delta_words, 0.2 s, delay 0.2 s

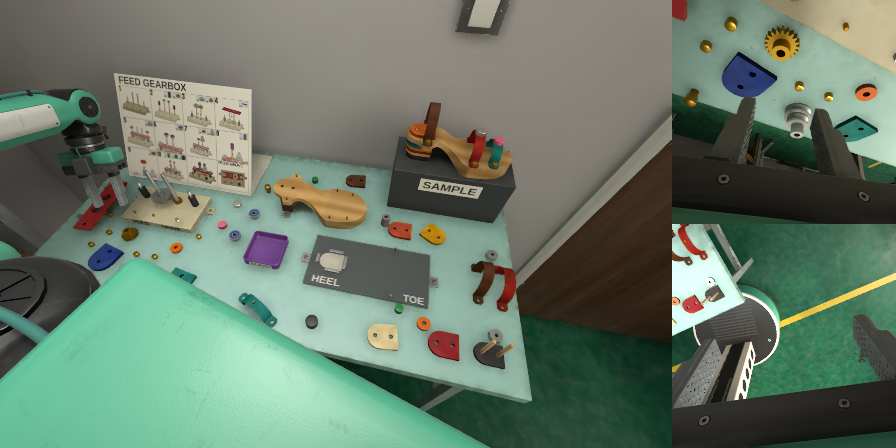R 569 136 130, 0 100 0, 89 0 -46, 110. L -536 538 489, 4 91 -42, 100 0 9, 47. Base. Head 27 52. Camera 659, 0 79 61, 100 0 0

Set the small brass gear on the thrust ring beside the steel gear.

R away 1 L left 7 down 60 near 13 cw 2 B500500500 E500500
